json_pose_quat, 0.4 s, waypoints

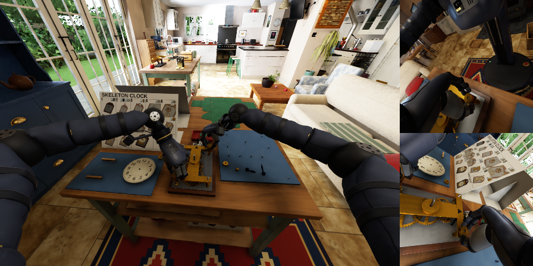R 611 -11 84, 1 -1 -100, 51 86 0, 16, tips 14 31 124, 24 63 125, 6 62 124, -10 40 62, -21 40 56. L 441 118 84, -1 1 -100, 62 79 0, 27, tips 16 -26 124, 24 -68 126, 7 -68 126, -10 -41 59, -22 -40 53. Base. Camera 137 6 509, 80 5 -60, 6 -100 0
{"right": {"position": [0.611, -0.011, 0.084], "rotation": [0.005, 0.266, 0.964, -0.004], "gripper": 0.016, "thumb": [0.014, 0.031, 0.124], "index": [0.024, 0.063, 0.125], "middle": [0.006, 0.062, 0.124], "ring": [-0.010, 0.040, 0.062], "little": [-0.021, 0.040, 0.056]}, "left": {"position": [0.441, 0.118, 0.084], "rotation": [0.007, -0.326, -0.945, -0.004], "gripper": 0.027, "thumb": [0.016, -0.026, 0.124], "index": [0.024, -0.068, 0.126], "middle": [0.007, -0.068, 0.126], "ring": [-0.010, -0.041, 0.059], "little": [-0.022, -0.040, 0.053]}, "base": [0.000, 0.000, 0.000]}

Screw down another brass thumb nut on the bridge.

{"right": {"position": [0.611, -0.010, 0.084], "rotation": [0.002, 0.578, 0.816, -0.002], "gripper": 0.001, "thumb": [0.017, 0.047, 0.119], "index": [0.023, 0.053, 0.122], "middle": [0.006, 0.055, 0.122], "ring": [-0.009, 0.040, 0.058], "little": [-0.021, 0.040, 0.053]}, "left": {"rotation": [0.001, 0.011, -1.000, -0.002], "gripper": 0.028, "thumb": [0.015, -0.025, 0.124], "ring": [-0.010, -0.040, 0.063], "little": [-0.022, -0.039, 0.059]}}
